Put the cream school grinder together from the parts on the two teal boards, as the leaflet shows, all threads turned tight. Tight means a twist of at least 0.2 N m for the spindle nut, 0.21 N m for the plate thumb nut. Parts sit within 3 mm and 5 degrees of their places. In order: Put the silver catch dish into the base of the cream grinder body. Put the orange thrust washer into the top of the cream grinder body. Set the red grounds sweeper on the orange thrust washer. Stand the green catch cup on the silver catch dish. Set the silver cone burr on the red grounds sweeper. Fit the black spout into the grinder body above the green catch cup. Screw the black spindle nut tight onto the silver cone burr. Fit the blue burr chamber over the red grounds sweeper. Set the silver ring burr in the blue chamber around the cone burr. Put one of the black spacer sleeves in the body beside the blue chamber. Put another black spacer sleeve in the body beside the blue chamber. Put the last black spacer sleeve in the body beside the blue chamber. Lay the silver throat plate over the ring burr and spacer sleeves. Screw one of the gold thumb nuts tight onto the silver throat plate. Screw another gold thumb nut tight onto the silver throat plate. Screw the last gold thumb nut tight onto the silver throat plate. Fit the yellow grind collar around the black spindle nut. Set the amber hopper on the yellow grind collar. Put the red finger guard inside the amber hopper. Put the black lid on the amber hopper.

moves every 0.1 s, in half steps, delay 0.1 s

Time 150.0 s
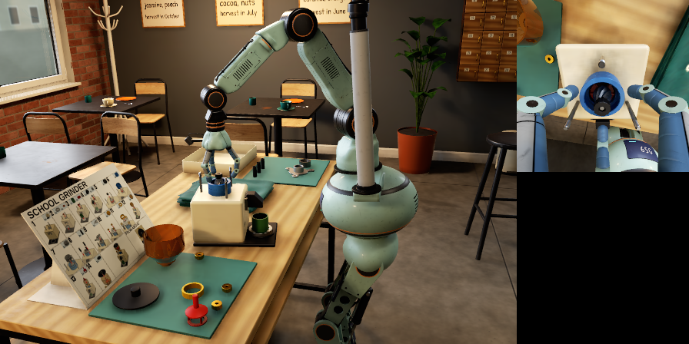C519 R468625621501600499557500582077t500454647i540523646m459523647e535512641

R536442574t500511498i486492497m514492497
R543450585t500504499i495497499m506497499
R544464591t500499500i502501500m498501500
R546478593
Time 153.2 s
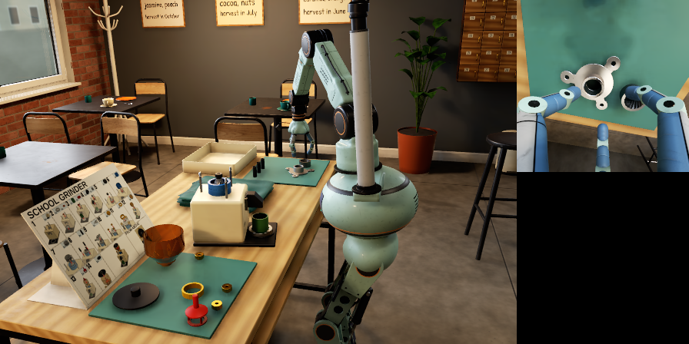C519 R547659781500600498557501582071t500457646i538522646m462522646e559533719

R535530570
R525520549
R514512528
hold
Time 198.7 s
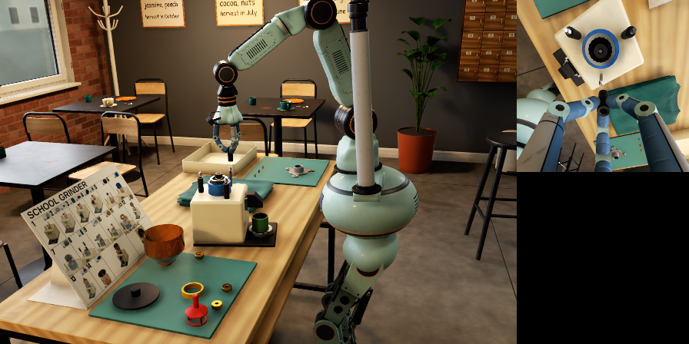C519 R476610634501600500458500591011t500487645i512506645m488507646e551504648

Ri481492489
hold
hold
R500510500
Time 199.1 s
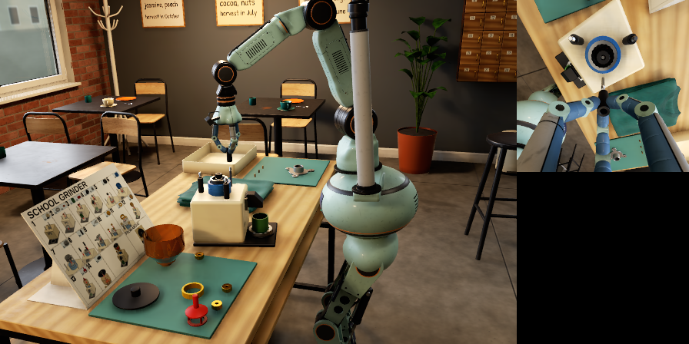C519 R476609633501600500458501591011t500487645i512507645m488507646e550504648

R500522500500500498500
R500526500
R500524500
R500524500
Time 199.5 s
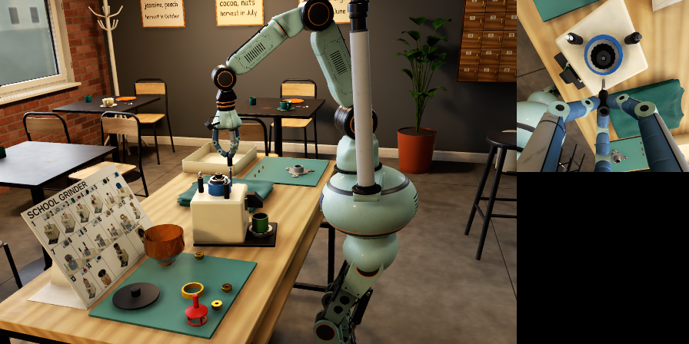C519 R476614633502600500458501591011t500487645i512507645m488507646e548505648

R500528500
R500538500
R500548500
R500550500
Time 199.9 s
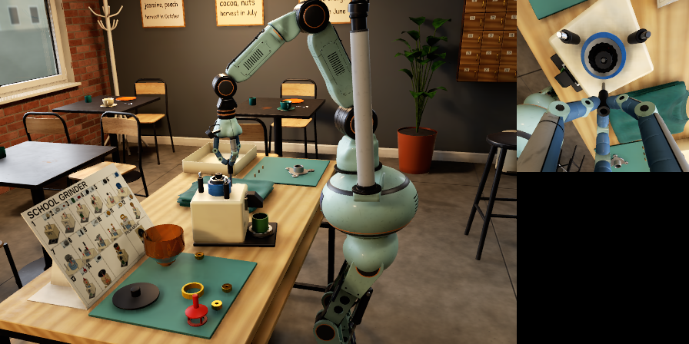C519 R476623633502600500458501591011t500487645i512507645m488507646e543507647

R500550500
R500540500
R500526500
R500512500
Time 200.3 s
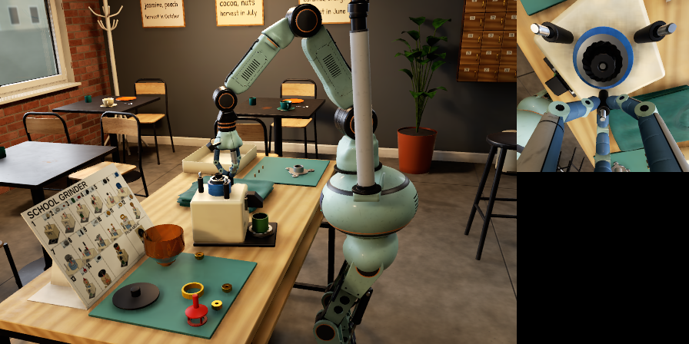C519 R476631633502600500458501591011t500487645i512507645m488507646e538510646

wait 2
R500502500t500507497i491495495m510495495
Rt500499500i499500500m501500500
Rt500498500i502501500m498501500
Rt500496500i503502500m497502500
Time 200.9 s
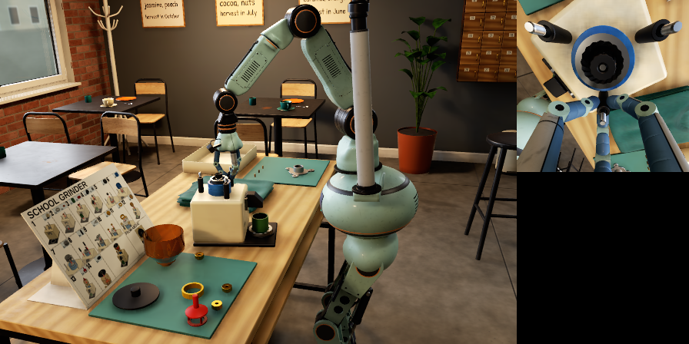C519 R476632633502600500458501591014t500485646i513507646m487508646e538510646

Rt500494500i505503500m495503500
Rt500494500i506504500m495503500
Rt500496501i504502501
hold
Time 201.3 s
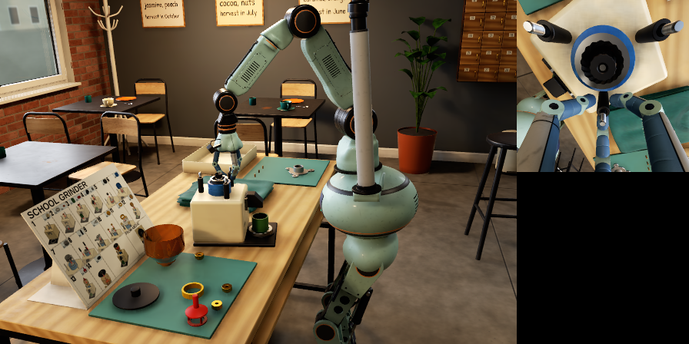C519 R476632633502600500458501591026t500479646i519511646m482510646e538510646

R500492500
R500476500
R503462504t500488500i510506500m490506500
R505450509t500483500i514509500m485509500
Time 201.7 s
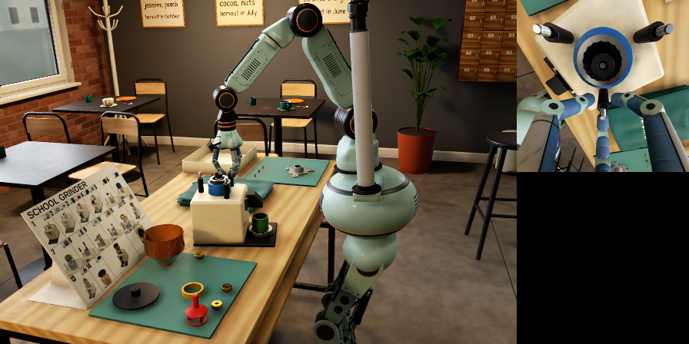C519 R476629633502600500458501591028t500478647i519511647m481511646e539509646

R514448528i513508500
R528454557500498500500
R539464580
R544480591500496500500
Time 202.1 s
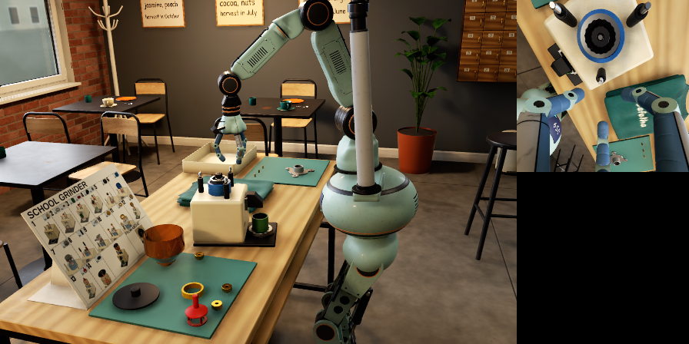C519 R482617645502600499457501590061t500462647i533519647m466519646e552504651

R545494595502496500500
R547506595502496498500
R547514595502494498500
R545520595502492500500
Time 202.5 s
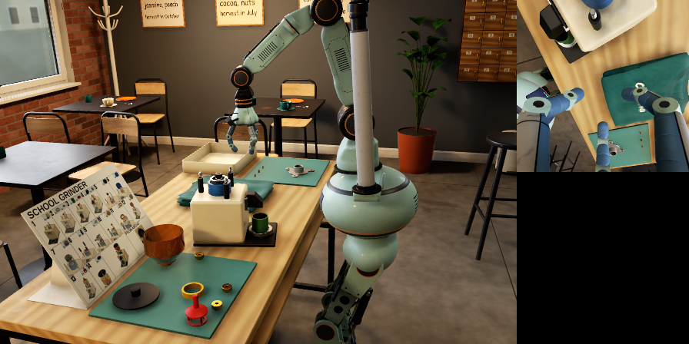C519 R491617663502600499454502589062t500461647i533520647m466520646e558502655

R545522595502492500500
R546526593502494500500
R546528593502494500500
R544530593502494500500
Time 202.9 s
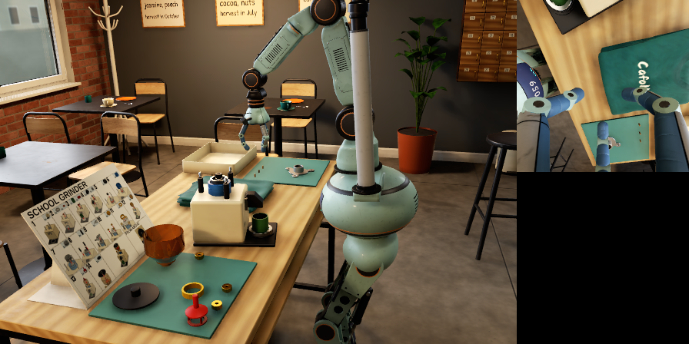C519 R501622684501600499450501586062t500461647i533520647m466520646e561501659

R545532595502494500500
R545534595502494500500
R544534593502494498500
R544532593502492498500
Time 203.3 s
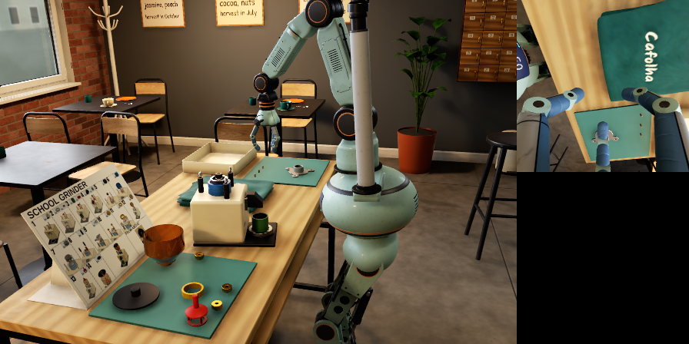C519 R511629704501600499446501584062t500461647i533520647m466520646e558503666

R544532593502492500500
R544534593502494500500
R544534593502494500500
R544534593502494500500
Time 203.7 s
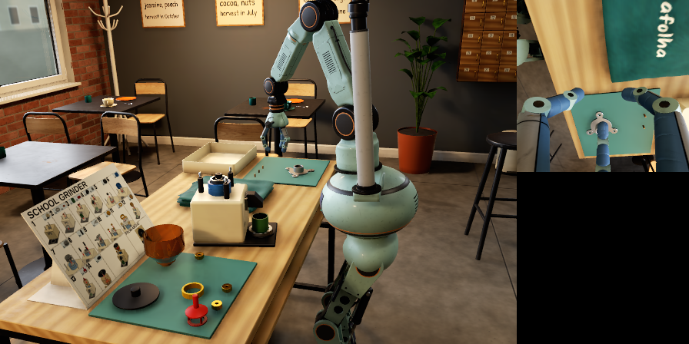C519 R522637727501600499441501580062t500461647i533520647m466520646e555508681

R544534593502494500500
R544534593502494500500
R542534593502494500500
R544536593502494500500
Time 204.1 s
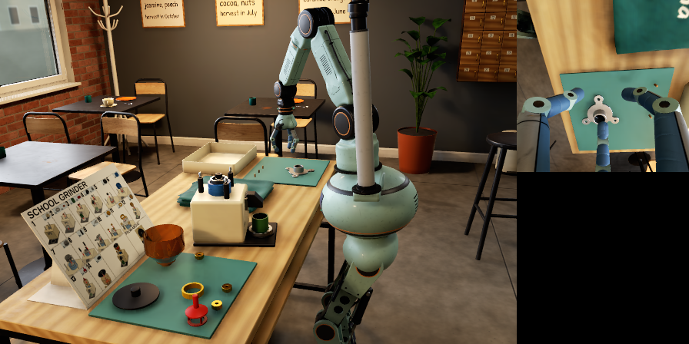C519 R532644747500600499437501578062t500461647i533520647m466520646e555515696

R544542589502494500500
R542546589502494500500
R537552580
R533558566502498500500
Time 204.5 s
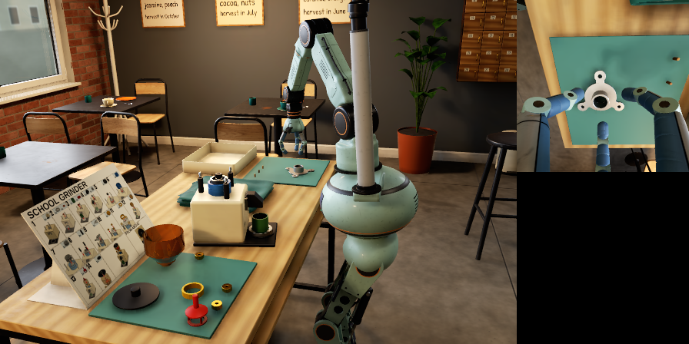C519 R541654766500600499434501575062t500461647i533520647m466520646e557525711

R525558549
R512548527
R503530510
hold
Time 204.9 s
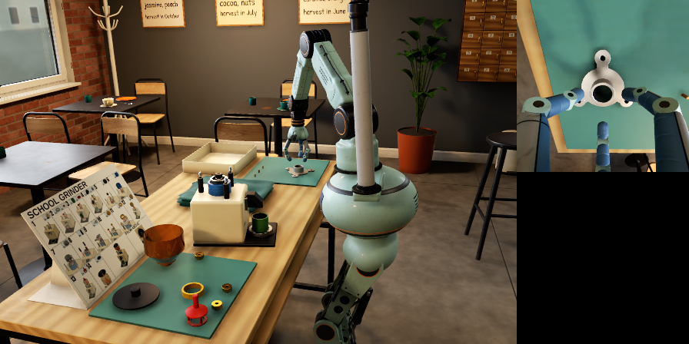C519 R544664773500600499434501575062t500461647i533520647m466520646e557533718

R500502498
hold
hold
R500512500
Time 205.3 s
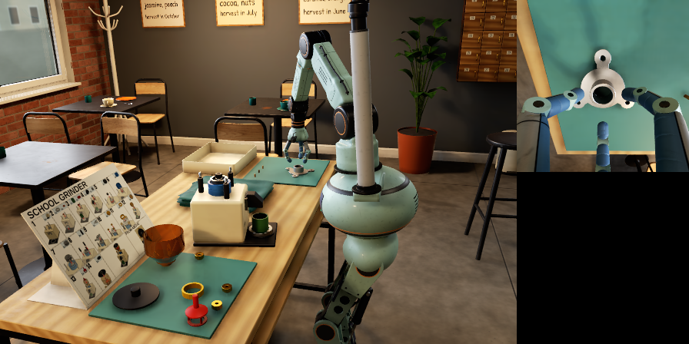C519 R544664773500600500434500575062t500461647i533520647m466520646e557534719

R500524500
R500534500
R500538500
R500534500
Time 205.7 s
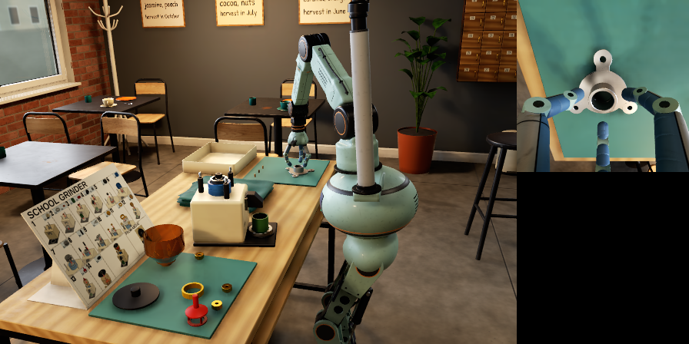C519 R544671773500600500434500575062t500461647i533520647m466520646e556538722

R500522500
R500510500
R500504500
hold
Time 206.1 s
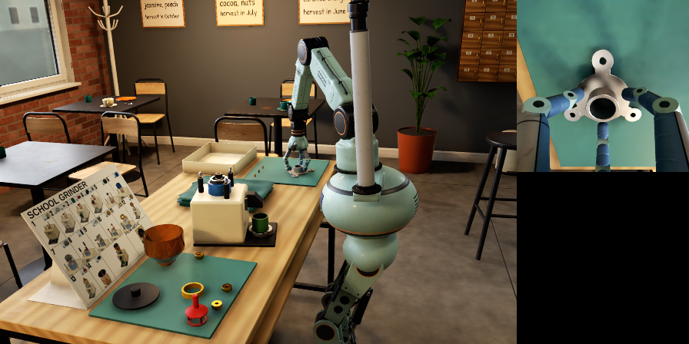C519 R544674773500600500434500575062t500461647i533520647m466520646e556540723

Rt500506500i495497500m505497500
Rt500512500i490494500m510494500
Rt500512500i489494500
Rt500511500i489494500m510494500
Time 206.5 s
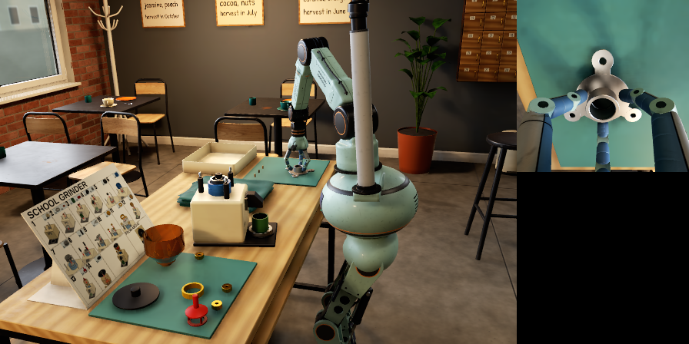C519 R544674773500600500434500575044t500470647i526515647m473516646e556540724

Rt500503499i497498499m502499499
Rt500513494i485491492m515491493
Rt500523488i472483483m528484484
Rt500528485i467480477m534480478
Ri468481478m533481479
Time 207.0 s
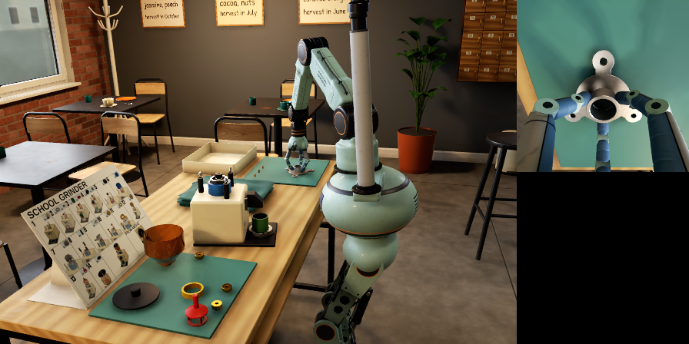C519 R544674773500600500434500575040t500473646i524514646m474515646e556540724

hold
Rt500526487
Ri468481479
hold
R500496500
R500484500
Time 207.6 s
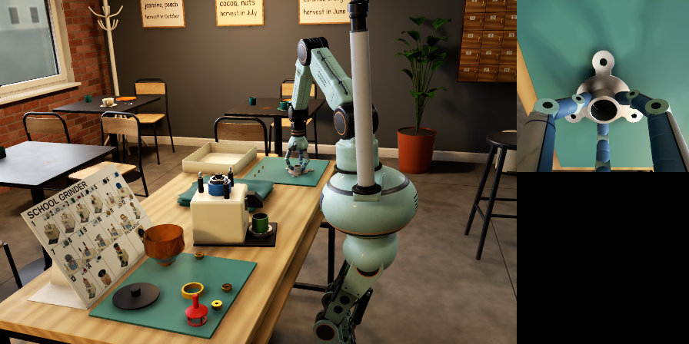C519 R544674773500600500434500575039t500474646i524514646m475515646e556540723

R500466498
R494446489
R486428474500498500500
R476422455500496500500
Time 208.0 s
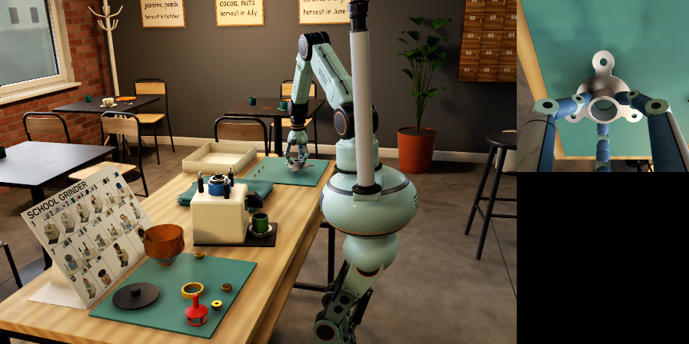C519 R543665771500600500434500575039t500474646i524514646m475515646e556535720

R470424439498494498500
R464432428498490498500
R462440422500490500500
R459444419500488500500
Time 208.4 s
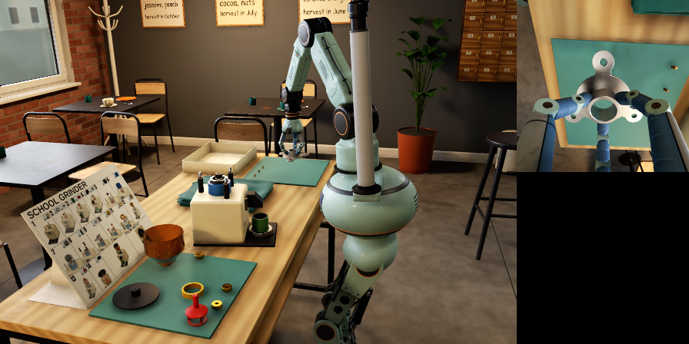C519 R536650757501600500429500571039t500474646i524514646m475515646e555522706

R457446417498486500500
R457450415498484500500
R457452415498484500500
R456454413498484500500
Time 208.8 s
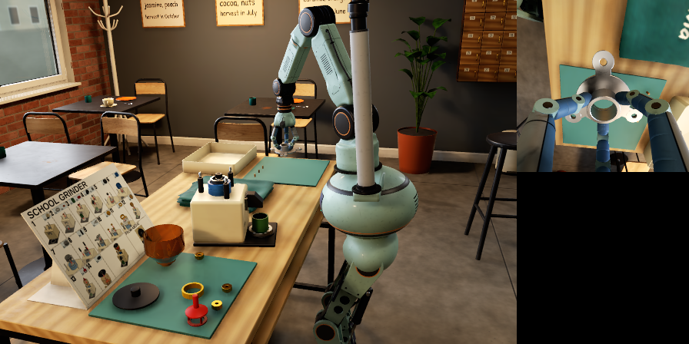C519 R527638739501600501422500563039t500474646i524514646m475515646e555511689

R457456415498486500500
R454454413498484500500
R454454413498484500500
R456456413498484500500
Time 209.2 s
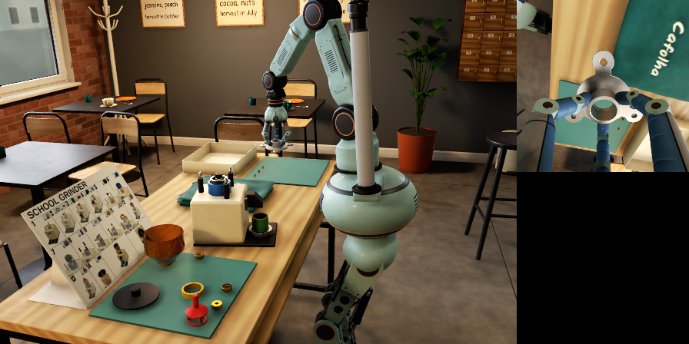C519 R516627717501600500415501552039t500474646i524514646m475515646e559504671

R454456413498484500500
R454460411498484500500
R454466409498486500500
R452470409498486500500
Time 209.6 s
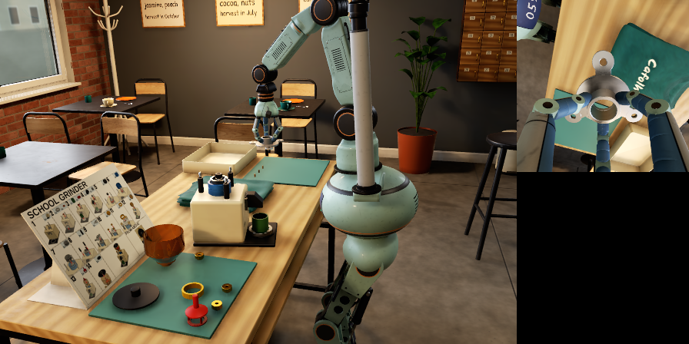C519 R506618698501600501409501542039t500474646i524514646m475515646e563501661

R452472408498484500500
R452476408498484502500
R449480406498484502500
R449484404498484500500
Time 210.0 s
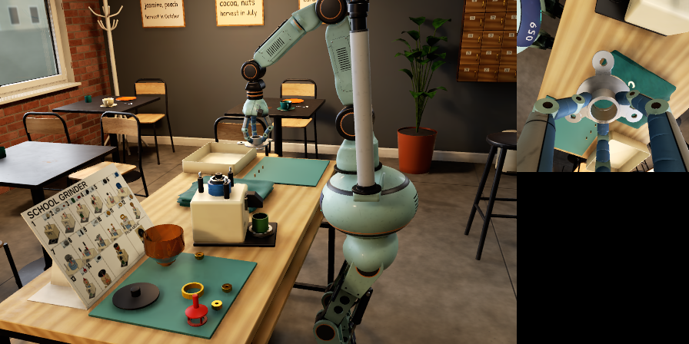C519 R497613680501600501405500532039t500474646i524514646m475515646e565500657

R449488404498484500500
R449492404498484500500
R449496404498486500500
R449502404498486500500
